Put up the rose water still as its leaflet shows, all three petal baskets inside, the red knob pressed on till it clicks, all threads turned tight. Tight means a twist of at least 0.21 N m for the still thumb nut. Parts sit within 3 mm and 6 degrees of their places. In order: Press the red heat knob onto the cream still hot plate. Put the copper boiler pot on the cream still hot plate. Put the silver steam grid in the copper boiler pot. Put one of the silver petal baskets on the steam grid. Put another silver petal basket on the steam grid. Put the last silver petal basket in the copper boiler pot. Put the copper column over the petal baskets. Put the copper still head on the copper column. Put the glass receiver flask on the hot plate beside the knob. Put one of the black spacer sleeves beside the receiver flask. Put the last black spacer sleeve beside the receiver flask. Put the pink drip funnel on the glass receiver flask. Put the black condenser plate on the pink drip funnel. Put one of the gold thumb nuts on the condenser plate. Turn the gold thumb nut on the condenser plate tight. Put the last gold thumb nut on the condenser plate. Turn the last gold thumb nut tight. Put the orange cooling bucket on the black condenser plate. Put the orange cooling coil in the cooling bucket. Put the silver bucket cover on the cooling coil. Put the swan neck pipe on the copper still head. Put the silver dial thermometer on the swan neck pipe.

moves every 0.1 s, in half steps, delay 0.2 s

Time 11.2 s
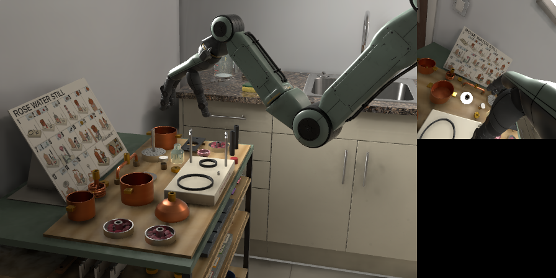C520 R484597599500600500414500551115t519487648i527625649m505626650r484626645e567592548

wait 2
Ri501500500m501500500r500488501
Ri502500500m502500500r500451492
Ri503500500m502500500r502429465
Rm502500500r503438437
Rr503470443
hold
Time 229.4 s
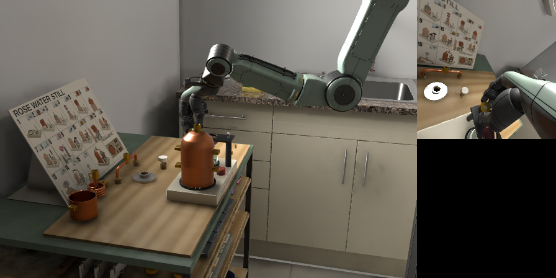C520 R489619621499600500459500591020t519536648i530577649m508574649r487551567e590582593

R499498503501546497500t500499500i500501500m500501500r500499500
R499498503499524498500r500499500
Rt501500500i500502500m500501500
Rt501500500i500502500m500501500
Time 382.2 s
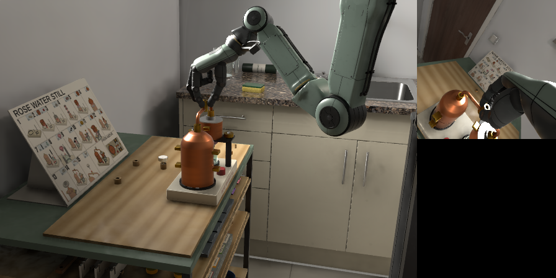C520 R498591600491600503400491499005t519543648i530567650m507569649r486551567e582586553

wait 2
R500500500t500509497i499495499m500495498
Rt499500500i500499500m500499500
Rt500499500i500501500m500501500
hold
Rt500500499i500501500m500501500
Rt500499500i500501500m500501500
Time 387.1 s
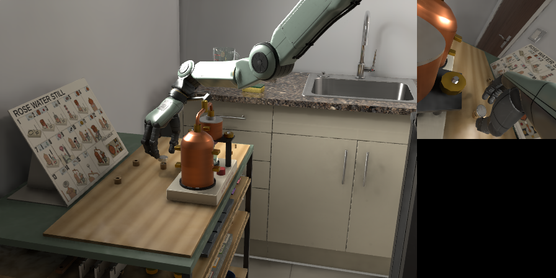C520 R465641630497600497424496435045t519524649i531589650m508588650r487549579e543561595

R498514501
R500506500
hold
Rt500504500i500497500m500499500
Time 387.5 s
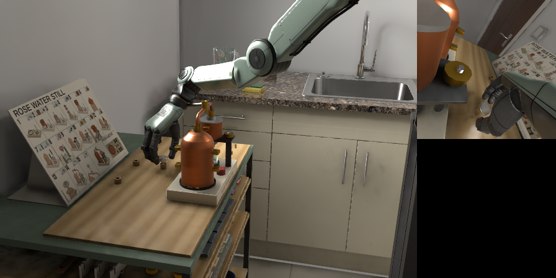C520 R465645630497600497424496435045t519524649i531589650m508588650r487549579e541559597

Rt500507500i500494500m500495500
hold
Rt500505500i500494500m500495500
Rt500505500i500494500m500495500
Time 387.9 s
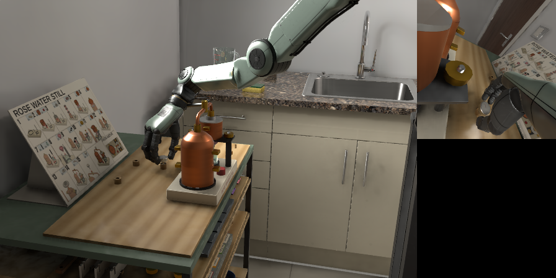C520 R465645630497600497424496435038t519528649i531585650m508586650r487549579e542559597

Rt500504500i500494500m500495500
Rt500504500i500494500m500495500
Rt500500499i500499500m500495500
Rm500495500
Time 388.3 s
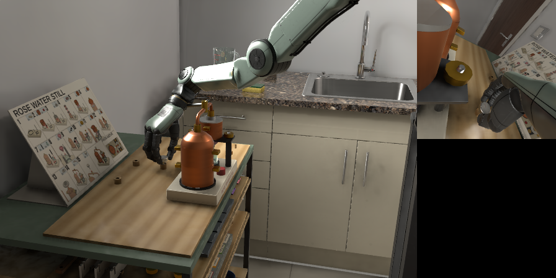C520 R465645630497600497424496435027t519533649i531579650m508580650r487549579e542559597

Rt500505499i500496499m500499500
Rt501510498i499494498m500499498r500500498
Rt501512498i499493498m500498498r500500496
hold
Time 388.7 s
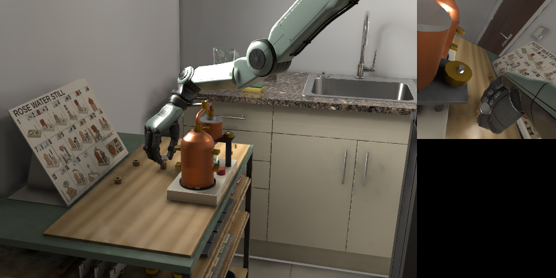C520 R465645630497600497424496435025t519533649i531577650m508577650r487549579e542559597

Rt501510498m499496499r500500497
Rr500500497
Rr500500497
Rt501511498r500501497
R500498500r500501497
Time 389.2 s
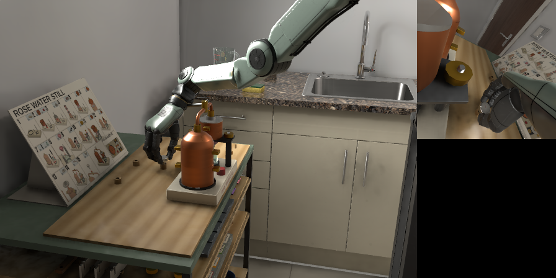C520 R465645630497600497424496435024t519534649i531577650m508578649r487549575e542559597

R500488500r500501497
R499474498t502511497i499493498r500501497
R498464496r500501497
R495454493t502512497
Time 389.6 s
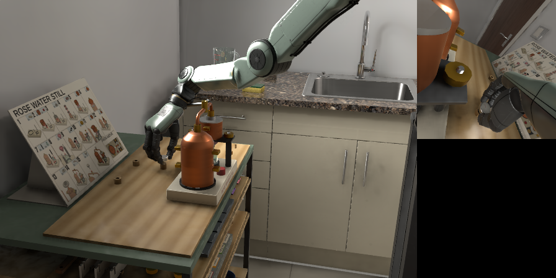C520 R465644630497600497424496435024t519534649i531577650m508577649r487550571e542560596

R491440484i499492498m500495498r500501499
R488426477t502513497r500501499
R484412472
R484402470500500500500
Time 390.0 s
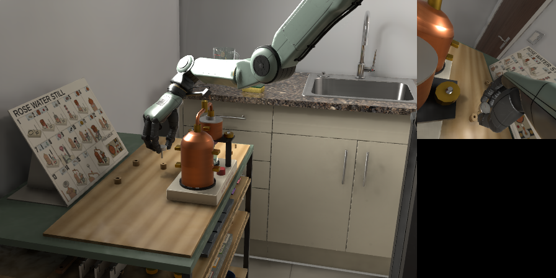C520 R464634629497600498424496435023t519534649i531577650m508577649r486551568e544564592

R483398468
R483400468
R482398471
R482400471
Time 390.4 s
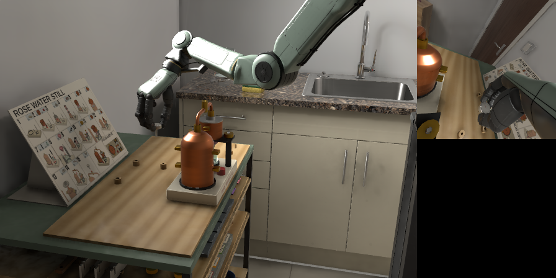C520 R461616623496600498424496435023t519534649i531577650m508577649r486552567e545566588

R482408473
R486418476
R487432479
R491448484
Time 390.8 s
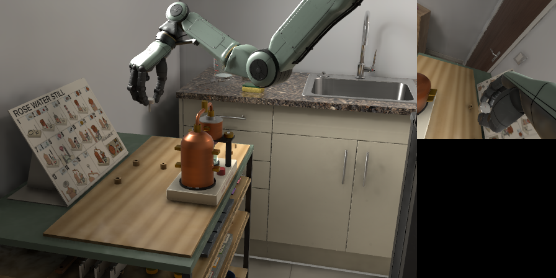C520 R457591616496600498424496435023t519534649i531577650m508577649r486552567e540564587

R494464490
R495478493
R497488497
hold
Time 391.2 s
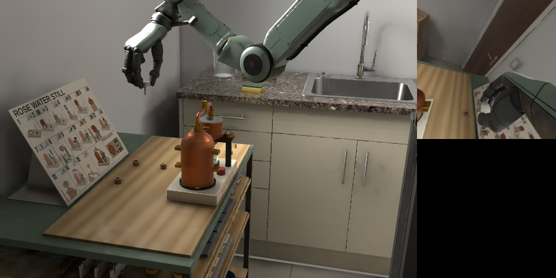C520 R455579612496600498424496435023t519534649i531577650m508577649r486552567e536561588

hold
hold
B497500500
B488500500
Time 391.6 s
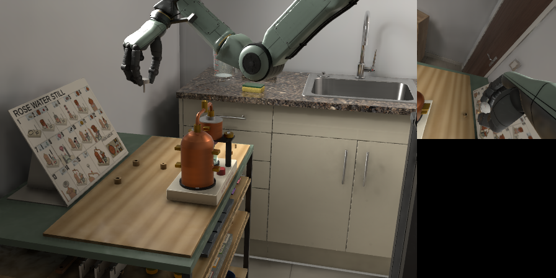C520 R454578612497600498424496435023t519534649i531577650m508577649r486552567e536560588

B476500500
B464500500
B455500500
B449500500
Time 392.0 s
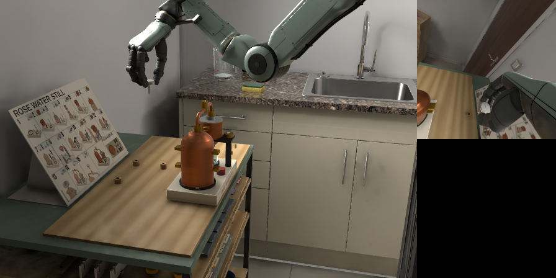C520 R460579610497600498424496435023t519534649i531577650m508577649r486552567e541560587

B447500500
B448500500
B453500500
B462500500
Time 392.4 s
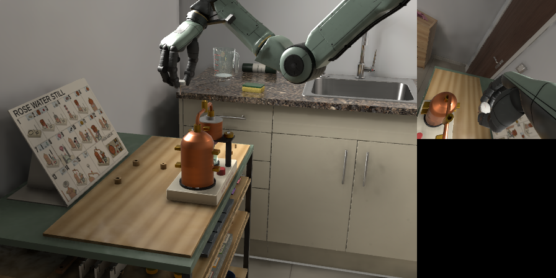C520 R483578604496600498424496435023t519534649i531577650m508577649r486552567e562560582

B472500500
B484500500
hold
hold
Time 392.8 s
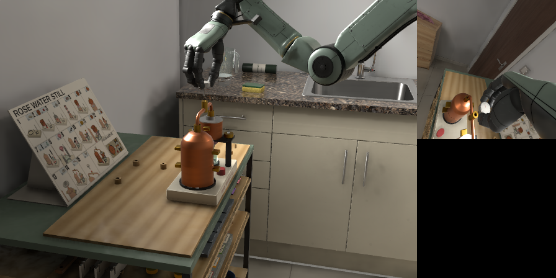C520 R499577600496600498424496435023t519534649i531577650m508577649r486552567e579561577

hold
hold
hold
R506492498
